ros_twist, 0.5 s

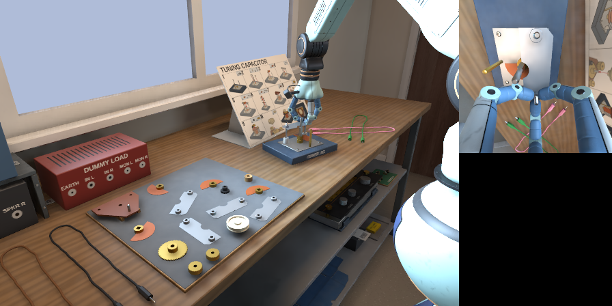R 475 -269 884, 2 -2 -100, 72 -70 3, 9, tips 0 -12 131, 11 7 132, -11 6 133. Base. Camera -57 641 1234, 64 -65 -40, -72 -69 -3

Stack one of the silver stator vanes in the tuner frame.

twist: {linear: {x: -0.001, y: 0.000, z: -0.024}, angular: {x: 0.00, y: 0.00, z: 0.00}}
gripper: {position: 0.000}
thumb: {thumb_x: 0.000, thumb_y: 0.000, thumb_z: 0.000}
index: {index_x: 0.000, index_y: 0.000, index_z: 0.000}
middle: {middle_x: 0.002, middle_y: -0.001, middle_z: -0.002}
cmd_vel: {linear: {x: 0.000, y: 0.000}, angular: {z: 0.000}}
